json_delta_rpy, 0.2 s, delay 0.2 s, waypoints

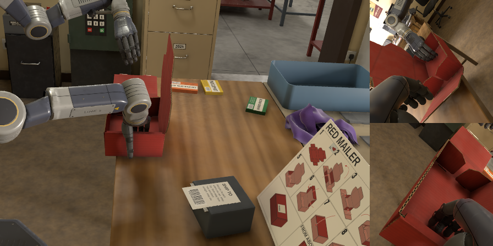R 547 -88 19, 4 -4 -100, 0 100 -4, 59, tips 15 11 124, 21 87 125, 4 83 125, -13 83 122, -28 86 109. L 526 312 136, 29 -13 -95, -1 99 -13, 80, tips 15 2 124, 20 -93 126, 4 -94 125, -13 -95 122, -28 -92 108. Base. Camera 549 -1104 675, 12 86 -49, 99 -9 9

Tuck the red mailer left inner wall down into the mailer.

{"right": {"position": {"x": -1.9, "y": -3.1, "z": -7.6}, "rotation": {"roll": -1.5, "pitch": 0.2, "yaw": 0.2}, "grip": 0.59, "thumb": {"thumb_x": -0.4, "thumb_y": 0.5, "thumb_z": 0.6}, "index": {"index_x": 2.0, "index_y": -7.0, "index_z": 1.0}, "middle": {"middle_x": 0.0, "middle_y": 0.2, "middle_z": 0.0}, "ring": {"ring_x": 0.0, "ring_y": 0.4, "ring_z": 0.4}, "little": {"little_x": 0.1, "little_y": -0.1, "little_z": 0.0}}, "left": {"position": {"x": 4.6, "y": 14.8, "z": -25.1}, "rotation": {"roll": -1.7, "pitch": 1.3, "yaw": -0.5}, "grip": 0.47, "thumb": {"thumb_x": 0.0, "thumb_y": -19.3, "thumb_z": -0.1}, "index": {"index_x": 0.8, "index_y": 19.3, "index_z": -0.5}, "middle": {"middle_x": 0.0, "middle_y": 19.5, "middle_z": 0.0}, "ring": {"ring_x": 0.0, "ring_y": 19.3, "ring_z": 0.0}, "little": {"little_x": -0.1, "little_y": 19.1, "little_z": 1.3}}, "base": {"forward": -0.1, "left": 0.0, "turn_left": 0.0}}
